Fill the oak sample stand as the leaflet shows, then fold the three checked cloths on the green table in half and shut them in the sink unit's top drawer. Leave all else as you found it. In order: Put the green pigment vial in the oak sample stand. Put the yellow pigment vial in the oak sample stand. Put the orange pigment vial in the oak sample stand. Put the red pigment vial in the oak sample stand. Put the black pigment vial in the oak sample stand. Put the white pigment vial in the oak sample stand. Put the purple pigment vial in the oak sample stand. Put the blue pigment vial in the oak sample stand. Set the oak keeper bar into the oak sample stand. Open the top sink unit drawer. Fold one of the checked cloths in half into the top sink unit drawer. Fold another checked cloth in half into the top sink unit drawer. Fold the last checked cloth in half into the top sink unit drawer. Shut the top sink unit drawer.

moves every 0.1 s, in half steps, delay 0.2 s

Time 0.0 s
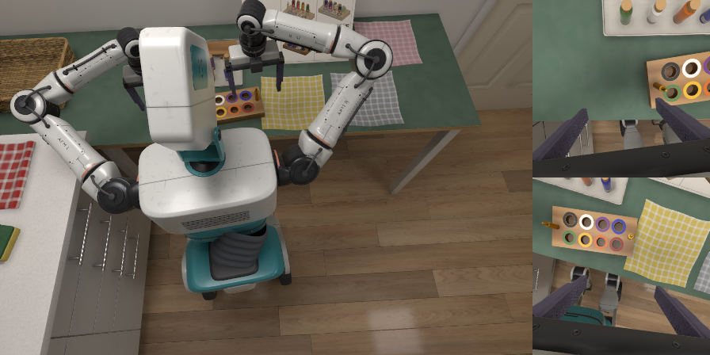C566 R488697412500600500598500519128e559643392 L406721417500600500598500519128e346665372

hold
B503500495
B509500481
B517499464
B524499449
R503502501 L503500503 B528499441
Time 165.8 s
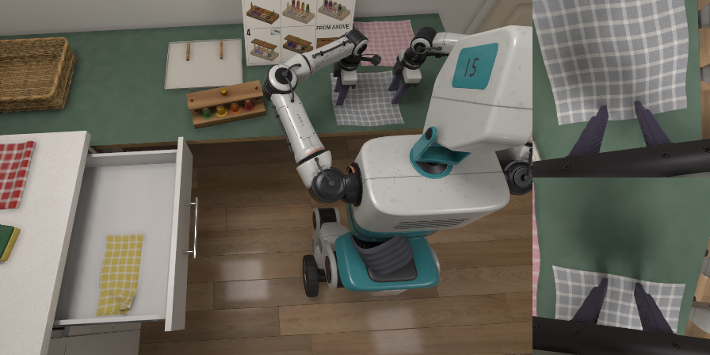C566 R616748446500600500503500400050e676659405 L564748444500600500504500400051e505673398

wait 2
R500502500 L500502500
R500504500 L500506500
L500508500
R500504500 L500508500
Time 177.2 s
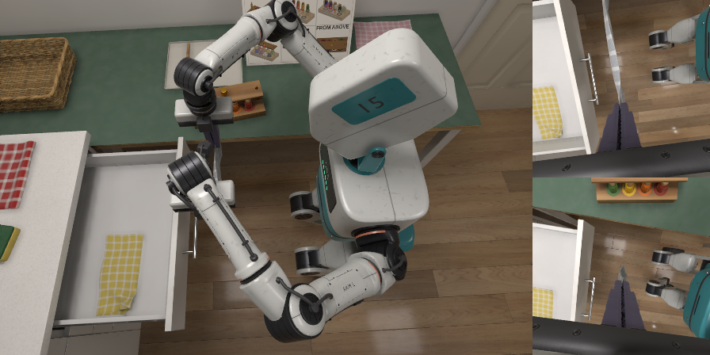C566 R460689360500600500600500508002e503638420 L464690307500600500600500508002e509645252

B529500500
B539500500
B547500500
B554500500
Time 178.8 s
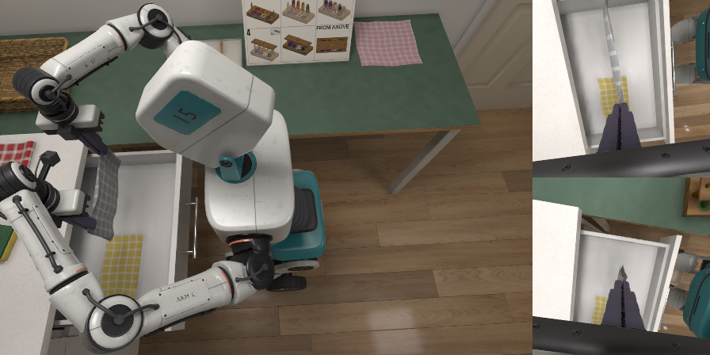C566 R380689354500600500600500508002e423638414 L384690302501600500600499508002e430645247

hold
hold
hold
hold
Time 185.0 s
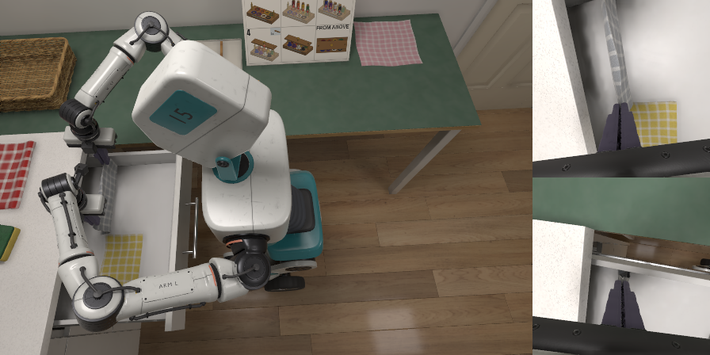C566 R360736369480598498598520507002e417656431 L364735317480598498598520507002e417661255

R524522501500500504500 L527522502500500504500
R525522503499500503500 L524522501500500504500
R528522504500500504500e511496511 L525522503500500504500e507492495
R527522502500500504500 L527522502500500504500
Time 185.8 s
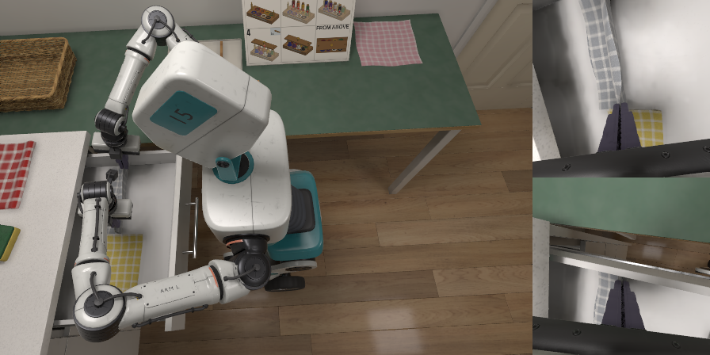C566 R372745370472596498596528506002e421656436 L375745317473596497596527506002e418660251

R525520503 L525522503499500503500
R527522502499500503500e499516513 L525522503500500504500
R527522502500500504500e496526517 L527520502500500504500
R525520503500500504500e498518512 L527520502500500504500
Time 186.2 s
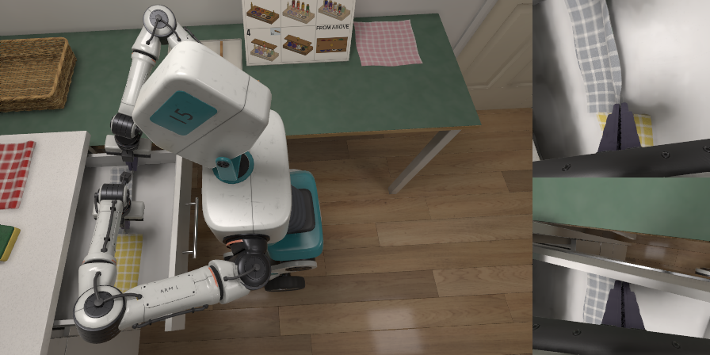C566 R378750370470595497595530506002e421658438 L381750318470595497595530506002e418661251

R523518503500500504500 L525518503500500504500
R520516502 L520516502
R515512500501500502500 L513512501
R509508501 L506508500499500503500
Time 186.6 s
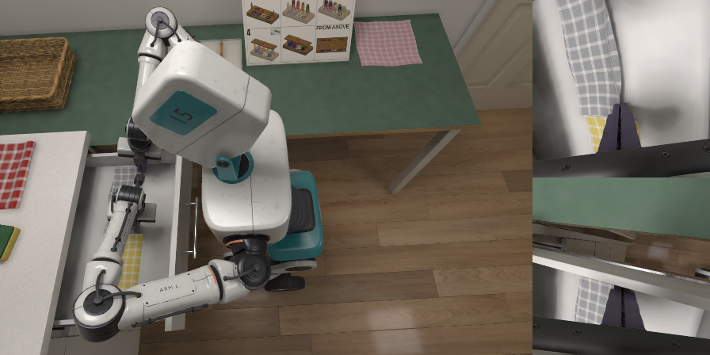C566 R383754371466594497594534506002e421661440 L386754318467594497594533506002e418661252

hold
hold
hold
hold
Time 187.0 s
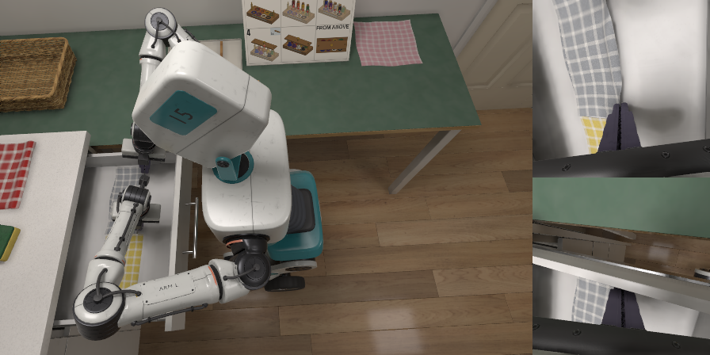C566 R384755371466594497594534506002e421661440 L387755318466594497594534506002e417661252

R500500500500500500518 L502500499500500500518
hold
L500500500
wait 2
R504504500500500500500
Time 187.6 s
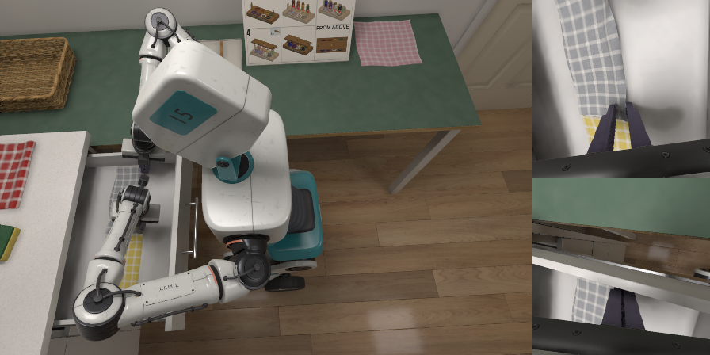C566 R384755371466594497594534506012e421661440 L387755318465594497594535506020e418661252

hold
hold
R507498501 L505498502
R512490502499500498503 L510490502501500497503
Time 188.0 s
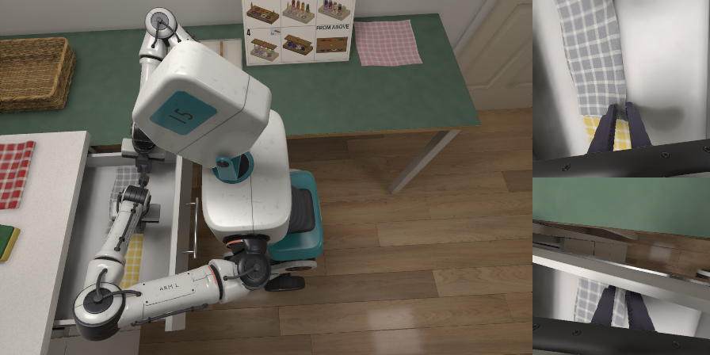C566 R383755371465594497593535506020e421661440 L387755318465594497594535506020e418661252

R512474502 L512472502
R512460502501500497507 L513460501501500497507
R509444501502500488500 L509446501500500489500
R503434501501500482505 L504434498499500483505e518474490
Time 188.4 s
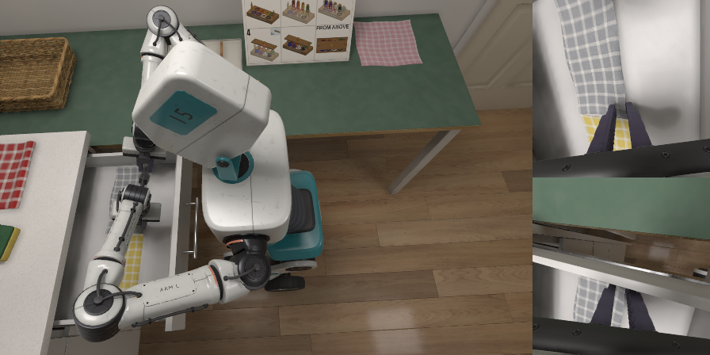C566 R386751371466594497594534506028e423659442 L389751318466594497594534506020e419658250

R498428496500500480500 L498426496500498480500
R496426491502500480506e504472483 L497426493502498478506
R492430482502500480500e493470468 L493430483502500480500
R488434470503500481506e485474459 L490434472501500482506
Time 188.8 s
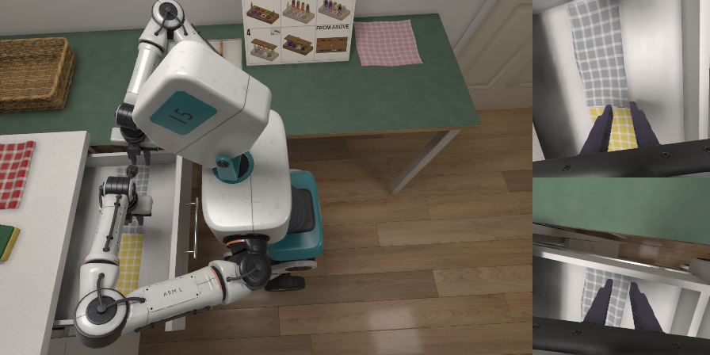C566 R386736371478598497597522506039e426654441 L390735318479598497597521507039e423654248

R484438461502500484500e479478448 L486438460502500484500
R482444456501500487506e476480443 L482444456501500487506
R483450453501500487500e477484440 L481448454499500487500
R483454455502500488500 L482454458499500487500
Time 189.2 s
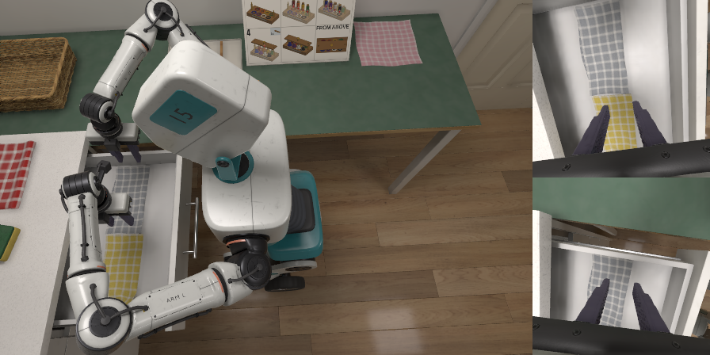C566 R383721363492600499599508507051e422648430 L387721311493600499599507507051e426653243

R486466467501500493500 L486466467501500491500
R492480480498500496500 L493480477500500496500
R497492493499500498500 L498492490
R499498498
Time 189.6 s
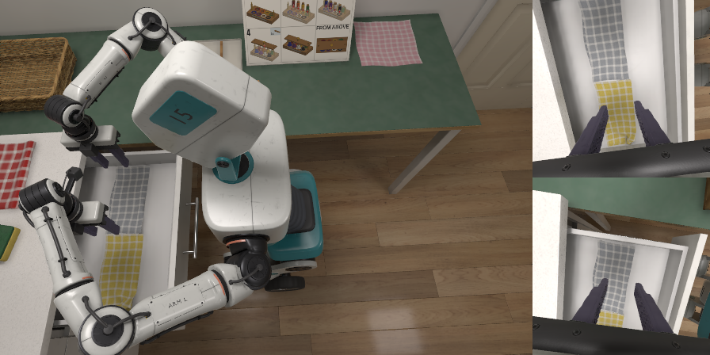C566 R380712355500600500600500507050e418647420 L384712302501600500600499507051e427653242

L498500501
hold
L500500500 B499500500
B496500500
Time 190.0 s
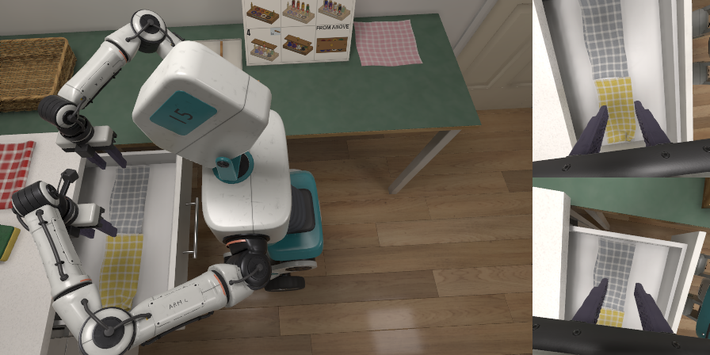C566 R380711354501600499600499507050e418646419 L383711302501600499600499507051e427653242

B489500500
B481500500
B474500500
B467500500
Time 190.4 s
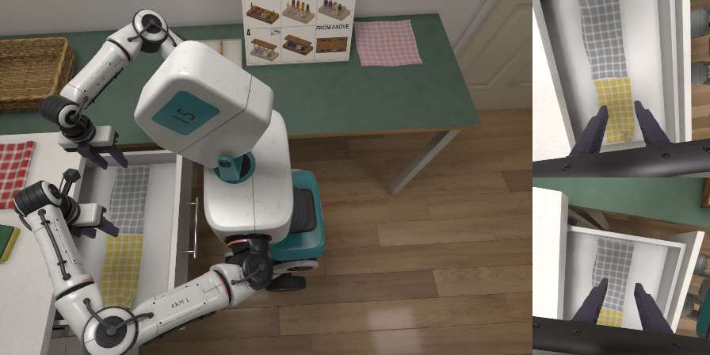C566 R383711354501600499600499507050e423646420 L387711302501600499600499507051e431653242

B461500500
B455500500
B449500500
B444500500
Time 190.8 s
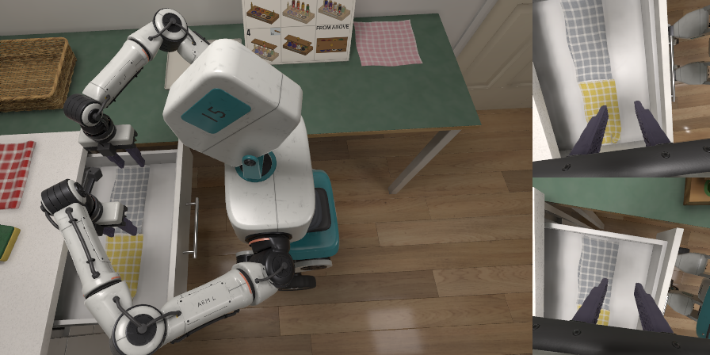C566 R399711356501600499600499507050e440646421 L402711303501600499600499507051e448653243

B440500499
B437500499
B435500500
B433500500
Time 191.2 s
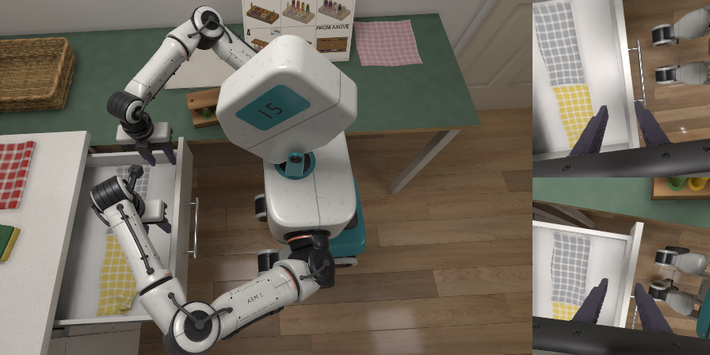C566 R425711358501600499600499507050e466646423 L428711305501600499600499507051e475653245

B431500500
B430500500
B431500500
B433500500
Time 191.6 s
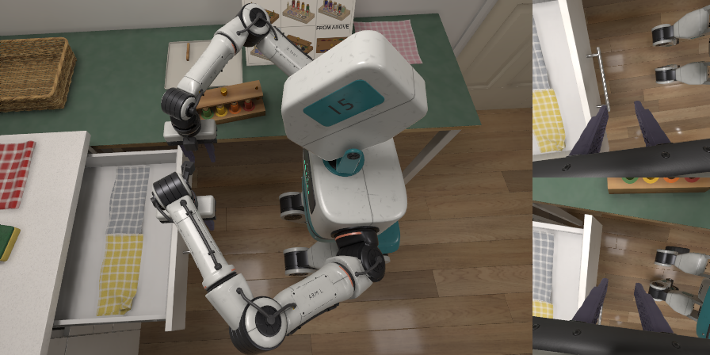C566 R455711360501600499600499507050e497646425 L459711307501600499600499507051e506653248

B436500500
B438500500
B442500499
B446500499
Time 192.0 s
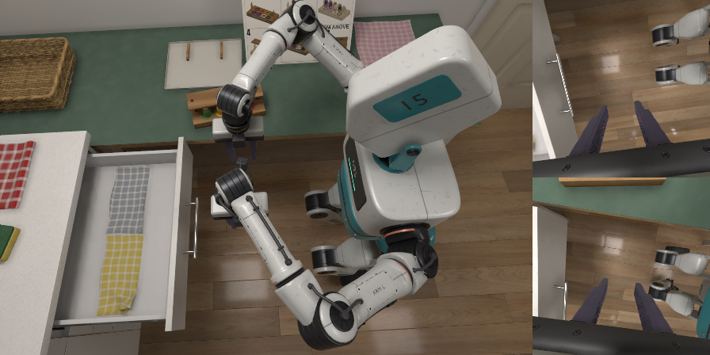C566 R485711362501600499600499507050e527646427 L488711309501600499600499507051e535653250

B452500500
B457500500
B464500500
B470500500
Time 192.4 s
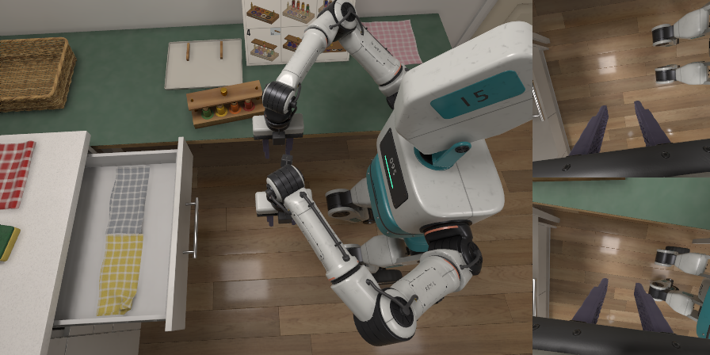C566 R508711364500600499600500507050e549646429 L512711311501600499600499507051e557653251

B477500500
B484500500
B492500500
B498500499
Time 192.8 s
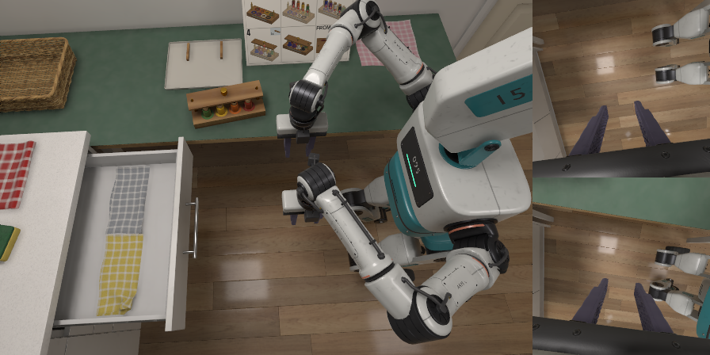C566 R520711364500600499600500507050e558646430 L523711312501600499600499507051e566653252

B501500494
B502500487
B502500480
B502500474
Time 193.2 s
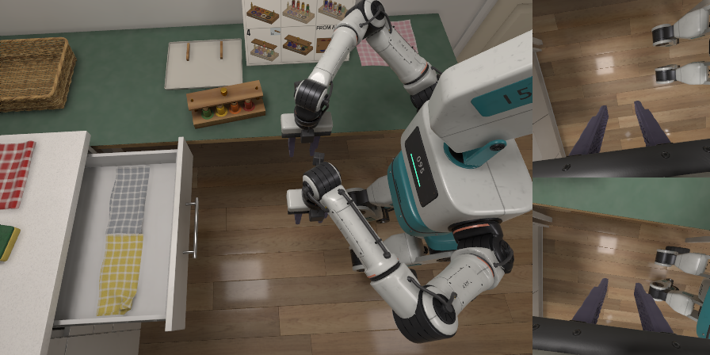C566 R522711366501600499600499505050e561646431 L524711313501600499600499505051e566653253

L501500502 B502500468
B503500462
R501500502 B504500457
L498500501 B504500451
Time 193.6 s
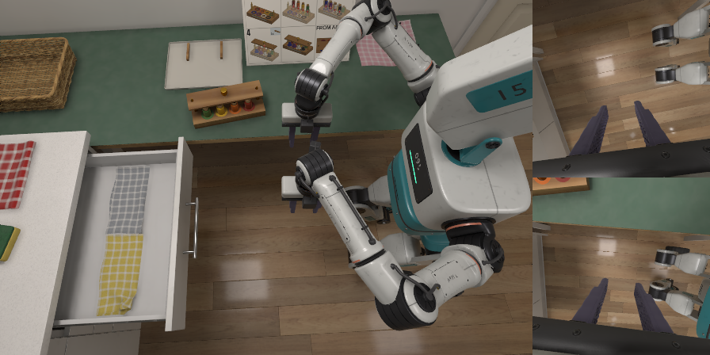C566 R523711376501600499600499496050e569646438 L521711323501600499600499497051e556653261

B505500446
L501500502 B505499441
B506499436
R501500502 B506500432
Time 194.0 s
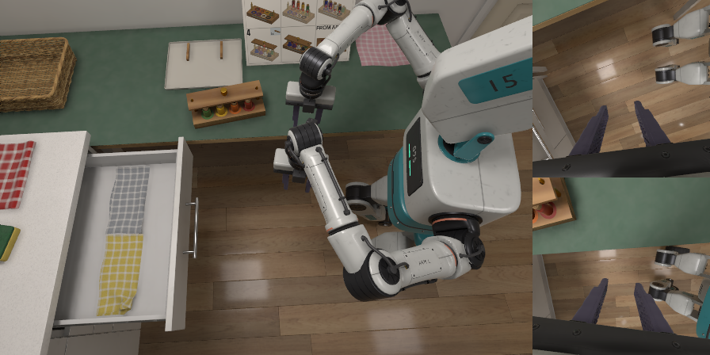C566 R526711391500600499599499483050e579646445 L517711339501600499599499483051e545653271

B506500429
B506500426
B507499424
B507499422
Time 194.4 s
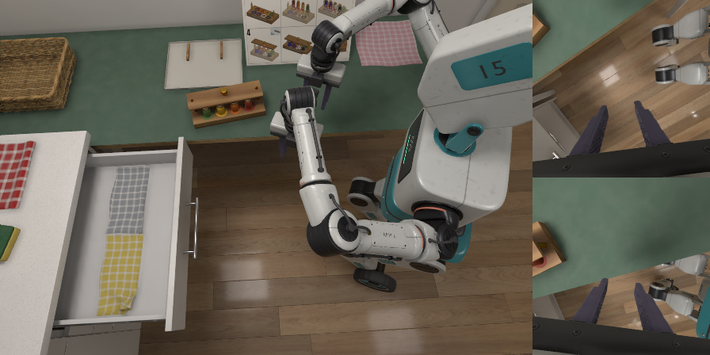C566 R537711416500600499592499460050e604647457 L516711368500600499592499460051e525653298

B507499420
B507500418
B507500418
B507500418
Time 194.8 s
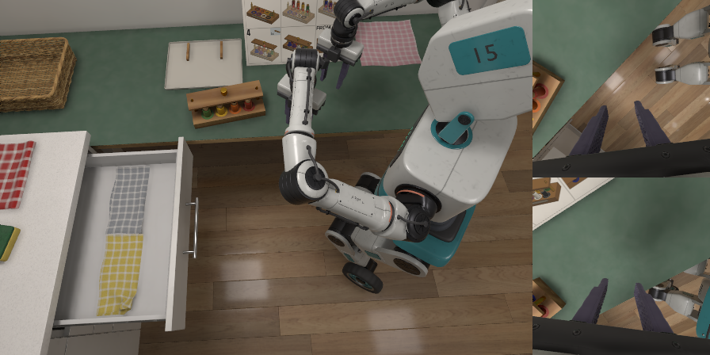C566 R554711438500600499579499439050e630647461 L522711397500600499579499439051e513653327

B508499419
B508499420
L501500502 B507499421
B506500423
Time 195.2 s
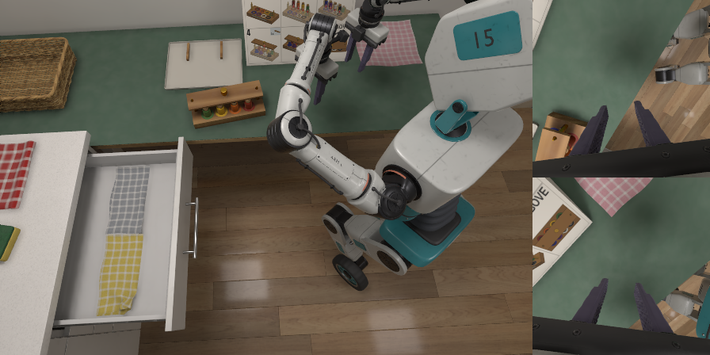C566 R577711456500600499561499421050e656647459 L535711424500600499561499421051e509653359

B506500426
B506500430
B506500433
B506499437
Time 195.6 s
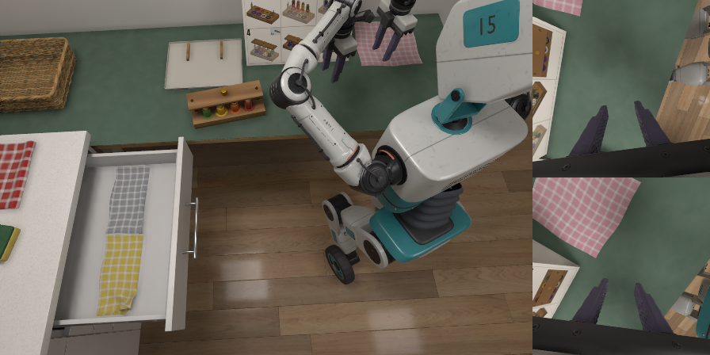C566 R601711466499600499540499409050e678647452 L554711445499600499540499409051e512653388

L499500498 B506499441
B505500446
B504500451
B503500457
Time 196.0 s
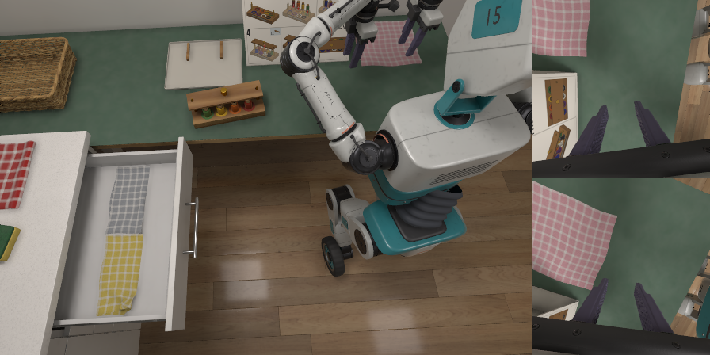C566 R623711471499600499522499402050e695647442 L572711460499600499522499402051e520653410

L500500500 B503500463
R498500501 L498500501 B503500469
B503500475
B502500481
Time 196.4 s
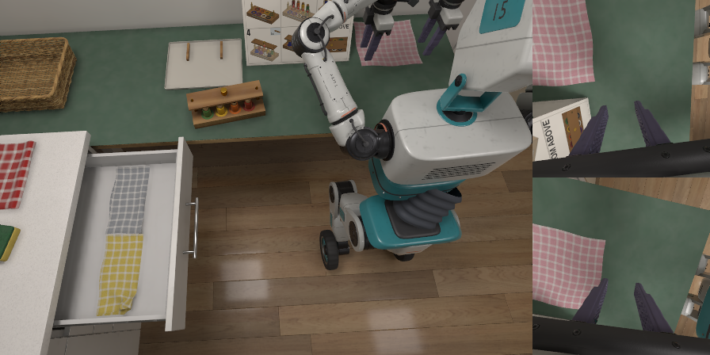C566 R637711471499600499509499400050e704647434 L585711466499600499509499400051e527653423

B501500487
R497500499 L497500499
hold
hold
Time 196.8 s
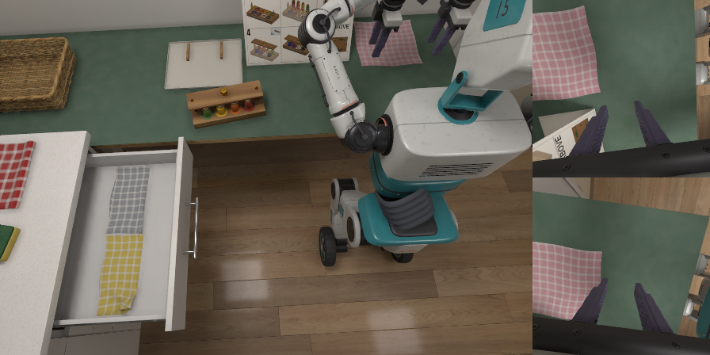C566 R643711471499600499504499400050e707647431 L591711469499600499504499400051e529653428

hold
L502500499
hold
hold
R503510512 L503510512
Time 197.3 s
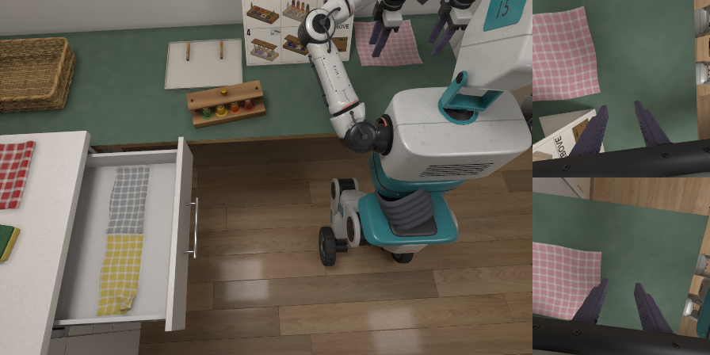C566 R643711471499600499504499400050e707646431 L590711469499600499504499400051e529653427

R504522524 L504522526
R505536539 L508536540
R509544548 L509544548
R511546552 L511548552
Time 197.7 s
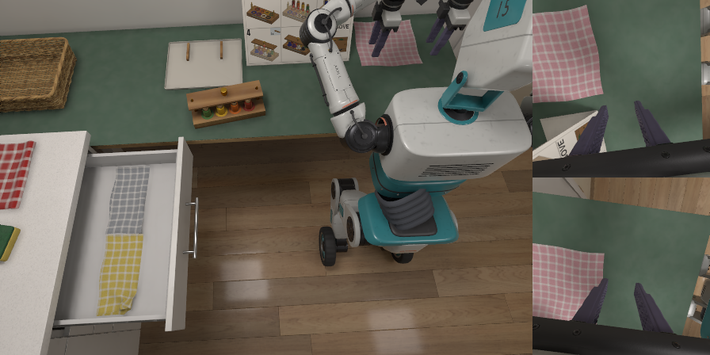C566 R643716476499600499504499400050e706649434 L591716474499600499504499400051e532656430

R509546553502500499500 L511548554502500499500
R509548553 L511546552e528524521
R509548553 L510548550e530524520
R509550548502502499500 L512550549502502499500e530528520
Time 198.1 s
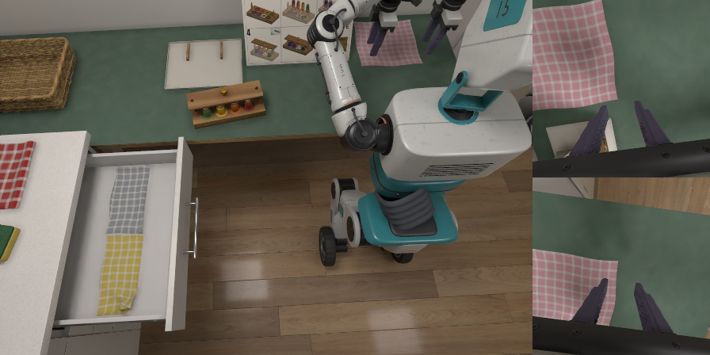C566 R646727488500600499504499400050e703656439 L594726486499600499504499400051e538662436

R507554543 L509554544
R504556531 L506556530502500499500
R503554518 L503556518
R501546508 L502546510
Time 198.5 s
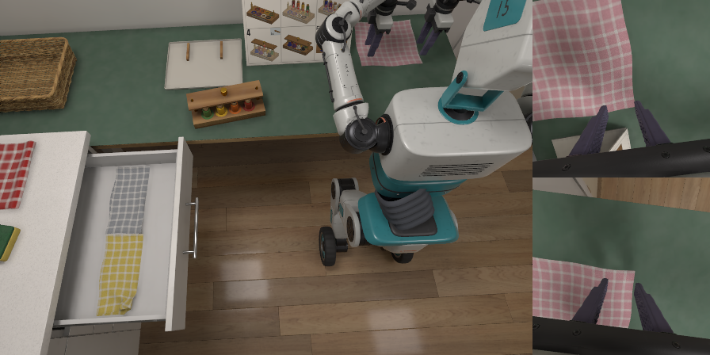C566 R647739497500600499503499400050e700663443 L596738495500600499503499400051e545669441

R501536502 L502536504
R500524500 L500524500
R500514500 L499514498
R500506500 L500506500
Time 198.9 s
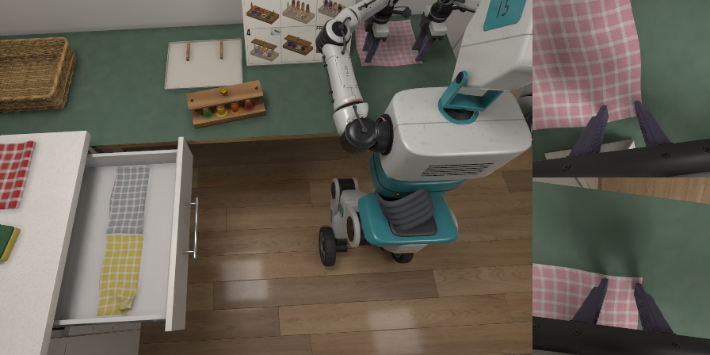C566 R648747498500600500503500400050e700667445 L596747496500600499503499400051e545674442

hold
L500500500
hold
L500500500
R500502500 L500502500
L500504500
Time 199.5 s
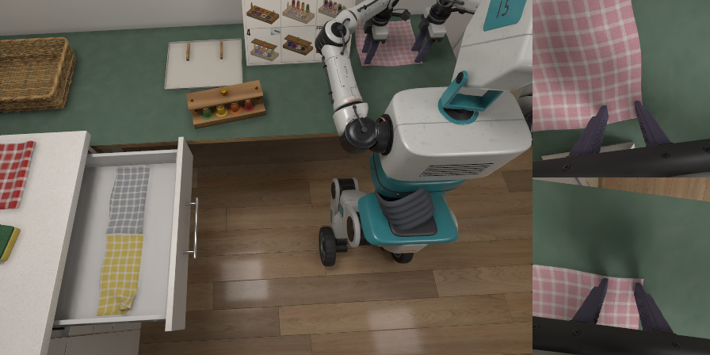C566 R648748498500600500503500400050e700668445 L596748496500600500503500400051e545674442

R500504500 L500506500
L500508500
hold
R500504500
hold
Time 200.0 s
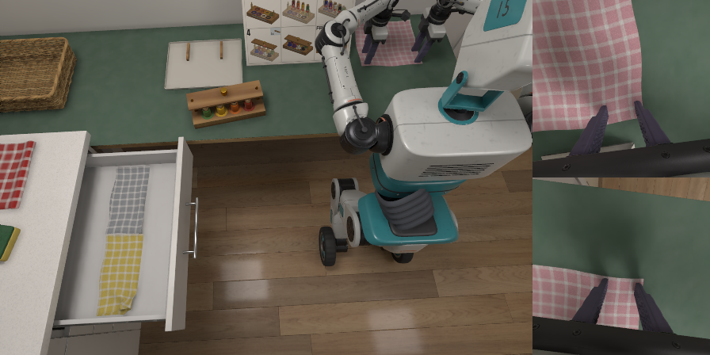C566 R648748498500600500503500400050e700668445 L596748496500600500504500400051e545674442

hold
R500506496 L500506496
R501504491 L501508491
R501504482500500500503 L502508484
R502504478500500500503 L503506475500500500503
R503504471498500501503 L502506469500500500503
R503504466498500501503 L503508464498500501503
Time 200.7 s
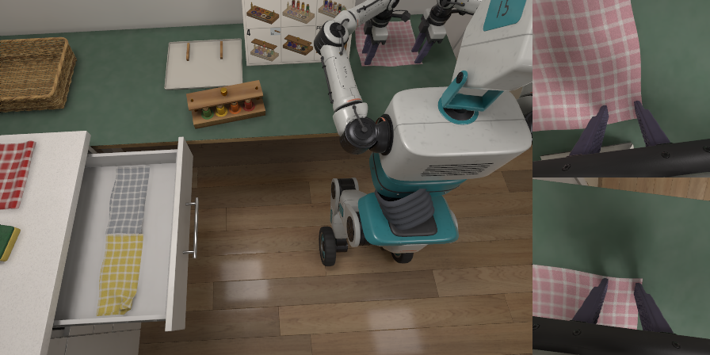C566 R648748496500600501503501400050e702667444 L597748494500600501504501400050e542674441

R502504462500500500497 L504508462
R504506462 L503508460497500499500
R503506460 L502506458
R503506460497500499503 L502506458
